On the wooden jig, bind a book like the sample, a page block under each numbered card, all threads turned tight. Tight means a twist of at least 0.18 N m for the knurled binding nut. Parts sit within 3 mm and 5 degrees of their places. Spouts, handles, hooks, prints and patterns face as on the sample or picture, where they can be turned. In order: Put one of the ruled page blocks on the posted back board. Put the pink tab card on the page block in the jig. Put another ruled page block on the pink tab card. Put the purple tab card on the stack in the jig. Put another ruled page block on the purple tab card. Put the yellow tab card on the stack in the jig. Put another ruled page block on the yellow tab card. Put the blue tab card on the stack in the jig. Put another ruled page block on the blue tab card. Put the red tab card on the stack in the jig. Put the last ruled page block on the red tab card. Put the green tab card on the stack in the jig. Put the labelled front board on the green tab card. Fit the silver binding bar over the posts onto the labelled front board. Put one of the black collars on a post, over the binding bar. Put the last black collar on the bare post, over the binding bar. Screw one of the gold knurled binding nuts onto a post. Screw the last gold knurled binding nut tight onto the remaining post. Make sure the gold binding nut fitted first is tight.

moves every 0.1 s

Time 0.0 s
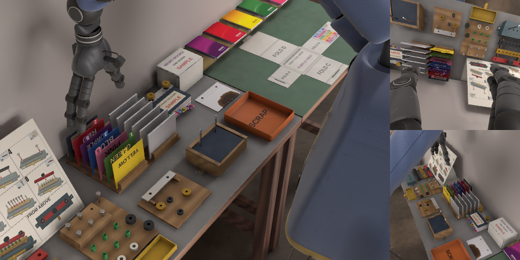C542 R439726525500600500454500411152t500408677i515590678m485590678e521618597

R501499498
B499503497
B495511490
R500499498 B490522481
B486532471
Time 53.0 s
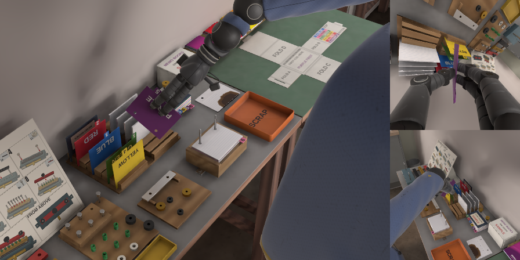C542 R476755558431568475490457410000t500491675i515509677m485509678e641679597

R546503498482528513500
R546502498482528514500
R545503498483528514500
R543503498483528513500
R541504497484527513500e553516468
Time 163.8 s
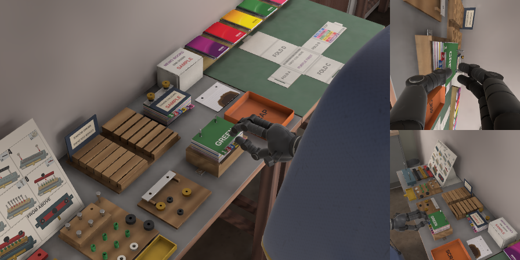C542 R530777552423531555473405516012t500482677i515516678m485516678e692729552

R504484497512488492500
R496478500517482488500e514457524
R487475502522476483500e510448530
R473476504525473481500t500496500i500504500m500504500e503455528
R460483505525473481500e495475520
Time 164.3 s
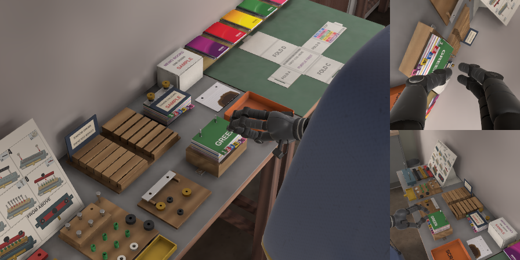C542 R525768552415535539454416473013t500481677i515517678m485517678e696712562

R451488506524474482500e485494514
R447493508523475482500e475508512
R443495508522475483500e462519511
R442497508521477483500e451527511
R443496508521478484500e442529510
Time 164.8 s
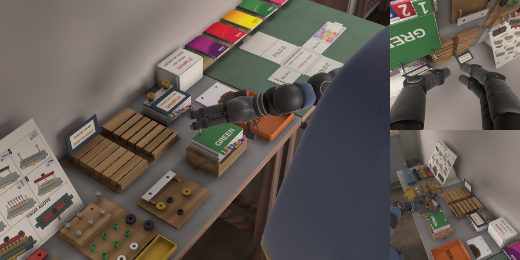C542 R497765555415548519456452424019t500478677i515520678m485520678e680719567

R445497507520479484500e435529508
R447497506519479484500e429523510
R448497505518480485500e425506519
R450497505518481485500
R449497505519481485500
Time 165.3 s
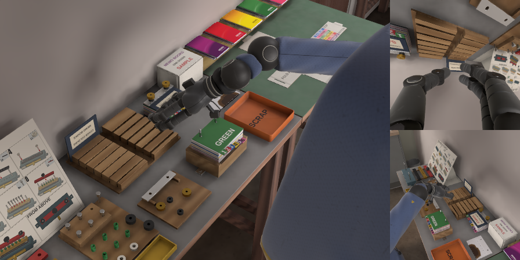C542 R470765558424564510481492402019t500478677i515520678m485520678e643727574

R447497505520480484500
R444497505521479484500
R441496505521478483500
R439497505522477482500
R436496505524476482500
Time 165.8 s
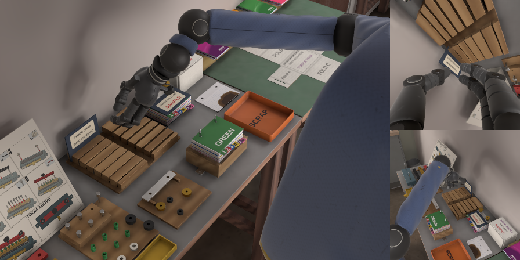C542 R441765562440580511523529407019t500478677i515520678m485520678e596711583

R439499505524476482500
R442500504525475481500
R455504503522478483500
R469509500519482487500
R486515500513489491500
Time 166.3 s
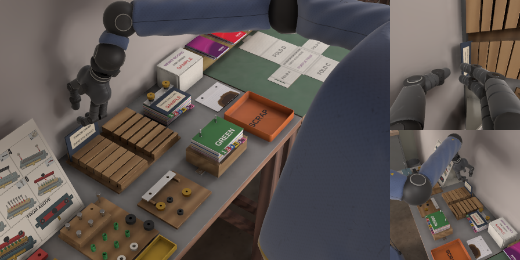C542 R415767564458588524566547442019t500478677i515520678m485520678e556691576

R495516499507494495500
R500514499503497498500
R500510499
R499505498
hold
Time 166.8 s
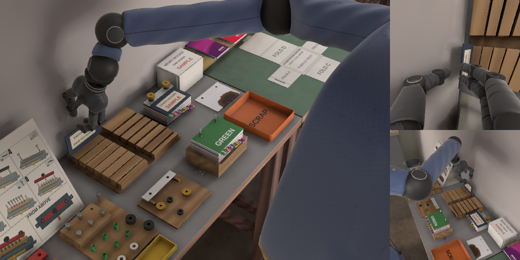C542 R414773565460588528572548450019t500479677i515520678m485520678e552691574

Rt500499500
R500500498
hold
hold
R501503498
R501506499
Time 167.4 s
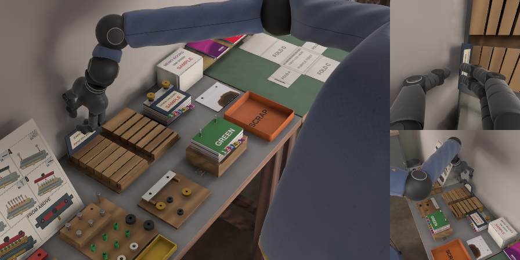C542 R414774564460588527572548449020t500478677i515520678m485520678e552692574

R501512499499500498500
R501517498498500497500
R501521498498500497500
R501519498499500498500t500504500i500497500m500496500
R502514498499500498500t500505500i500496500m500495500
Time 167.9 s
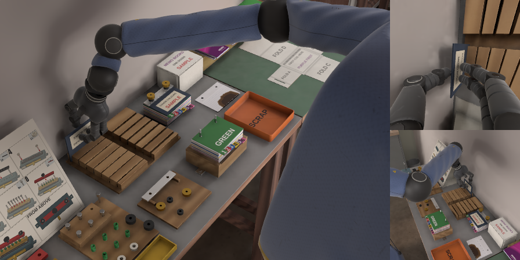C542 R415784564464590525573544448017t500480677i515519678m485519678e551695571

R502508497t500505500
Rt500505500i500496500m500495500
Rt500505500i500496500m500495500
Rt500505500i500496500m500495500
Rt500505500i500496500m500498500
Rt500499500i500496501m500500499
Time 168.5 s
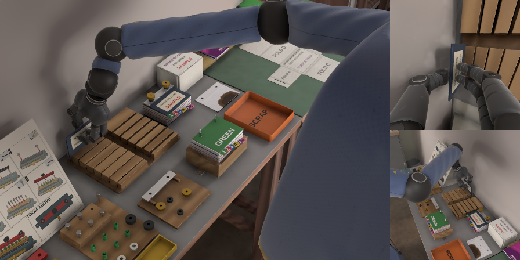C542 R415785564465590525574543448004t500487677i515514678m485513679e551696571

Rt500506498i500497499m500494498
Rt500517491i500489494m500486494
Rt500527485i500482490m500479490
Rt500528484i500479490m500477490
R499497499m500478490
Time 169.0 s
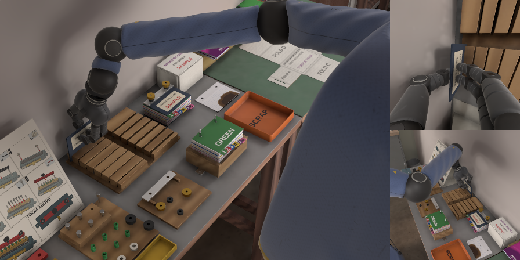C542 R415786564465590524574543448000t500489676i515512677m485511677e551696571

R499494499t500526485
R499490499
R499485500
R499482500
R500479499
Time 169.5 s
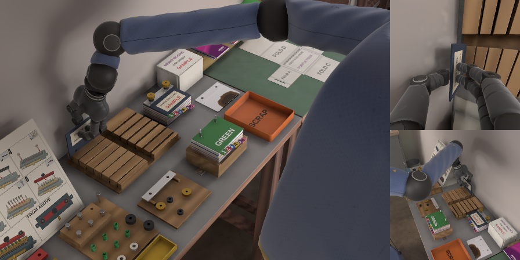C542 R415781564465591524574542448000t500489676i515512677m485512677e551694571

R504474499
R510469499500501501500
R521468498498502501500t500523487i500480490m500478489
R532468498496504503500e528484522
R544475498492509506500e547487529
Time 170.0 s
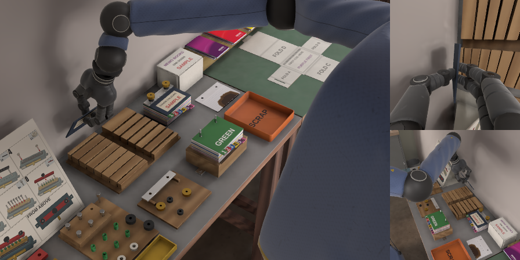C542 R423767563463590523571543445000t500491674i515511677m485511678e558688578

R551483497486514510500e563503528
R553492497480518513500
R551498497477521515500
R549500497475523517500
R549501496474524518500
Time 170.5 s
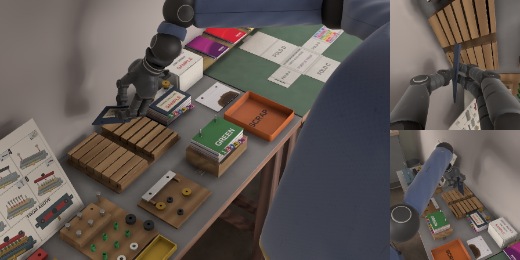C542 R449762562448585508538532413000t500491674i515511677m485511678e597698589

R549501497474525519500
R545501497476523518500
R543501497477522517500
R542501496477522518500t500522488i500479489m500477489e588516481
R543502496476523518500e587496486
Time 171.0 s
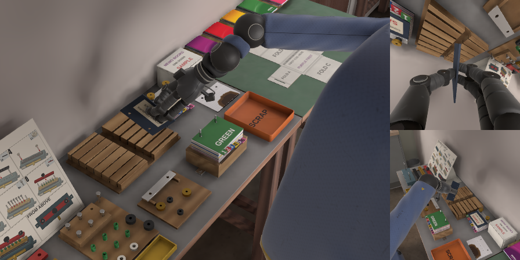C542 R471762561426567502494495400000t500491674i515511677m485511678e642714583

R545501496476523519500e582488485
R544501496477522518500e575497477
R542502496478521517500e567508470
R540502496478521517500e560512466
R539502496479522517500e554513464
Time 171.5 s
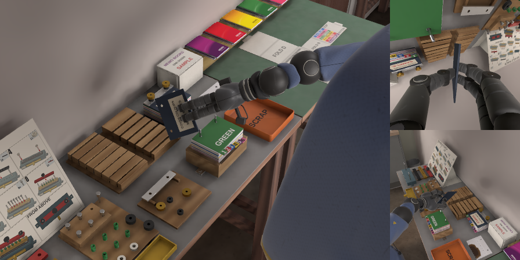C542 R493762560412546510465451420000t500491674i515511677m485511678e678714572

R539502495479522517500e548512464
R538502495479522517500
R538503495479522517500
R537505495478523517500
R532507495476525519500
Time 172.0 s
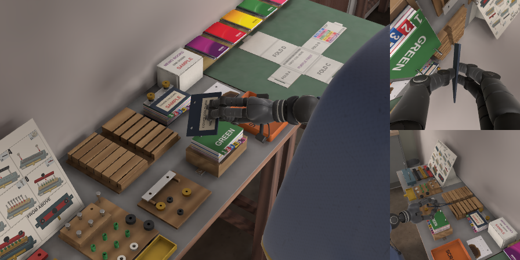C542 R513763559409529531461416462000t500491674i515511677m485511678e697720555

R525508495475527520500
R516509496477525518500e498542461
R508509497481521514500
R502508498487515510500
R500508498492510506500t500521489i500478489m500477488
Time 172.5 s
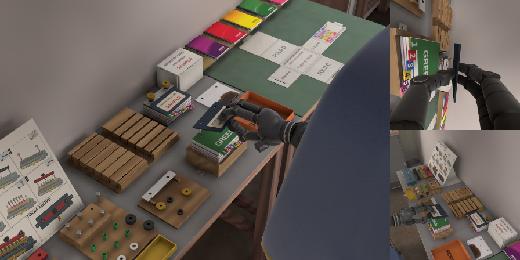C542 R520767558418521554480402508000t500491674i515511677m485511678e697739538

hold
R500502498499502501500
R500500499500501501500
hold
hold
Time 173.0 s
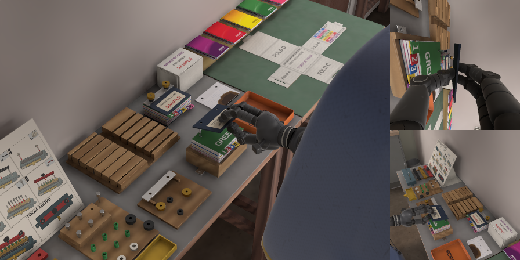C542 R521769559420520557484402513000t500491674i515511677m485511678e696742535

R499499498
hold
hold
hold
R500502499
R499506499501500499500
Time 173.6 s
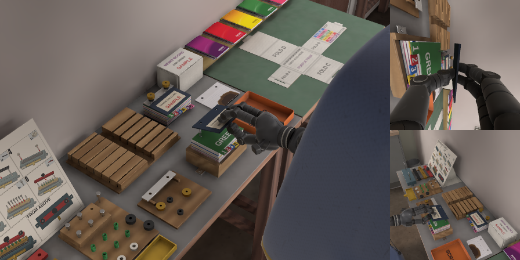C542 R520769559420520557484402513000t500491674i515511677m485511678e695742534

R499509499502500499500
R499510499
R500510499
R500509499
R500508499
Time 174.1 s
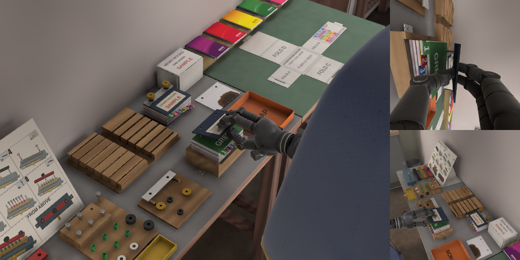C542 R520775559420520557483402511000t500491674i515511677m485511678e695744533

R499507499499500499500
R498501499496500495500
R498495500494500491500
R499494500496500493500
R499497499498500497500t500520490i500478488m500476488
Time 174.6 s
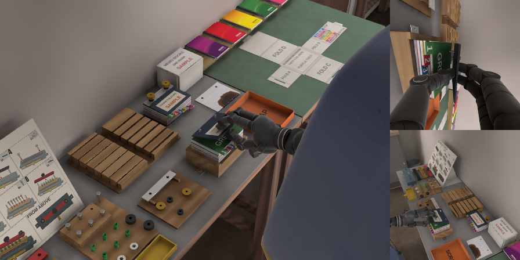C542 R520776559423530556475405516000t500491674i515511677m485511678e694743535

hold
hold
Rt500516493i500483492m500482492
R500500499t500505498i500494498m500494498
Rt500499500i500501500m500501500
Rt500498500i500502500m500502500
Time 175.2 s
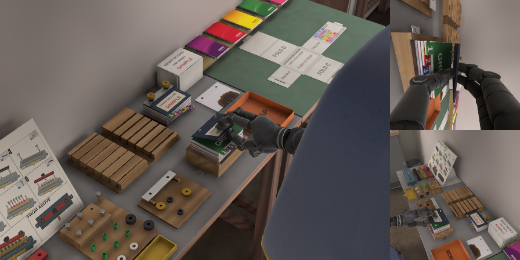C542 R520776559423531555474405517000t500490675i515512678m485512678e694743536

Rt500497499i500503499m500503499
hold
hold
Ri500500501m500501500
Ri500499500
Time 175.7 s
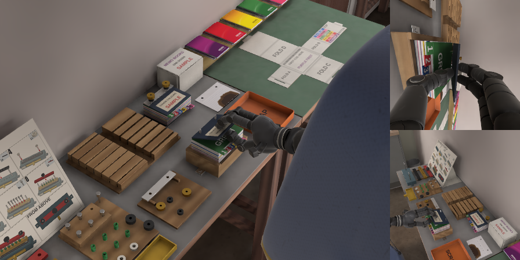C542 R520776559423531555474405517006t500487674i515515677m485515677e694743536

R501499498i500499500e502495505
R503499496
R505499495
R509500491
R514501488
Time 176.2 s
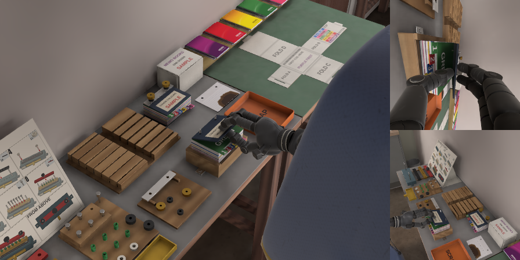C542 R523777557423531555474405517005t500487674i515514677m485515677e696741536

R518502485
R519500484501499500500
R516498487502498499500
R512494491503495498500t500498501i500501500m500501500
R506487495507488495500t500497502i500502501m500502501
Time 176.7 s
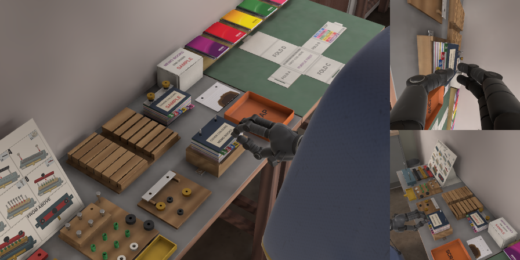C542 R531776551420531552471405513007t500486675i515514677m485515677e703736534

R502481499511482492500t500497502
R497478500514475489500t500497501
R492477498516470488500
R488481496517469487500
R483487493516471487500
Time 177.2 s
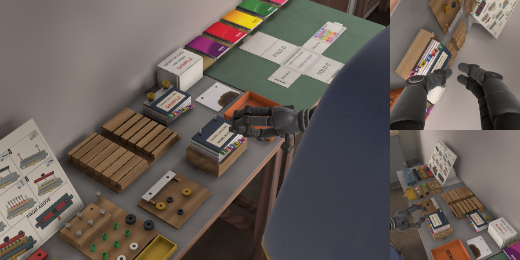C542 R527767550410537523457415470011t500482676i515516678m485516678e709711552

R479490492515471488500
R476493491515472488500
R474496491515472488500
R472497490515473487500
R472497490515473487500
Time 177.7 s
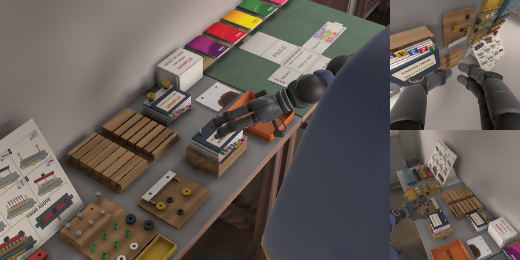C542 R514765544416553493466437430011t500482676i515516678m485516678e697705566

R472496489515473488500
R472497489515473488500
R471497489515473487500
R470496489515473487500
R469496488516472487500
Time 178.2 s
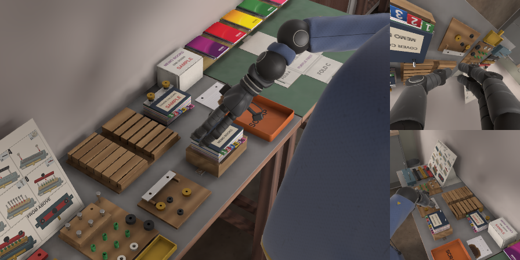C542 R501765538436572475495464407011t500482676i515516678m485516678e665705582

R468496488516472486500
R468496487517472486500e405478527
R468496486517472486500e402473521
R469497487517472487500e402472513
R469496487517473487500e403470507
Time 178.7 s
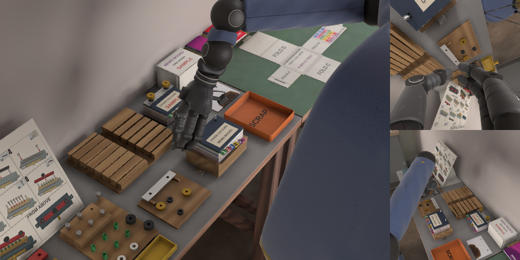C542 R486765532467591475537488408011t500482676i515516678m485516678e619695593

R470497486516473487500e404468500
R472497487516474487500
R474499487516474488500e412459489
R478501488516475489500e419449487
R483504491514478490500e430443486
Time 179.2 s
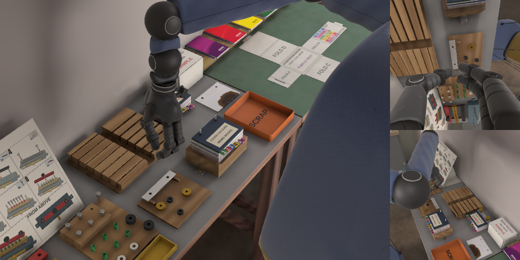C542 R474766527494599492574499432011t500482676i515516678m485516678e574676589

R490507494511484492500e449452487
R496509497506490495500e471472491
R500508499503495498500e486486495
R501506499e493489498
R500502499e496491499
